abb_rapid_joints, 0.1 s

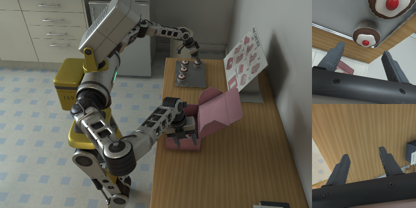R joints 113 55 -107 123 -95 77 -23, 426 -204 233, 31 0 -95, 95 1 31, 57. L joints 66 72 -86 52 102 -41 -12, 500 639 70, 49 11 -87, -22 98 0, 73. Torso joints 454. Base. Camera 377 -956 1140, -7 73 -68, 100 9 -1
T_ROB_R: MoveAbsJ [112.7,55.5,-107.1,122.9,-94.7,77.3,-23.2], vmax, fine, tool0;
T_ROB_R: g_MoveTo 56.6;
T_ROB_L: MoveAbsJ [66.0,72.0,-85.8,52.1,102.5,-41.5,-12.3], vmax, fine, tool0;
T_ROB_L: g_MoveTo 73.3;
Set_torso [454.1];
Set_base [0.0,0.0,0.0];

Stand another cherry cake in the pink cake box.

T_ROB_L: MoveAbsJ [62.1,67.9,-84.5,45.8,105.9,-39.1,-16.6], vmax, fine, tool0;
